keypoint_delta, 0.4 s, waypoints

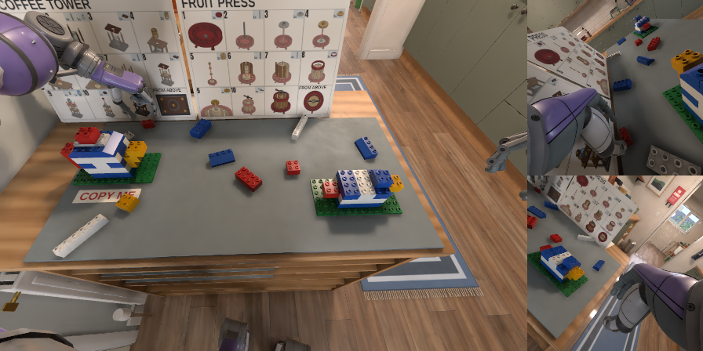R 406 274 185, 0 100 0, -23 0 97, 40, tips 15 19 124, 23 74 125, 6 75 125, -10 40 66. L -348 378 483, 0 100 0, -98 0 -21, 25, tips 15 -19 124, 15 -75 125, 6 -43 75, -10 -40 66. Base. Head 15 55. Camera 434, 0 82 57, 100 0 0

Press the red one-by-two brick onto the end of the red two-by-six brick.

R500500500501500495499500504t500500500i500500500m500500500r500500500 L499510500495499499504499501t500500500i500500500m500500500r500500500 B500500500
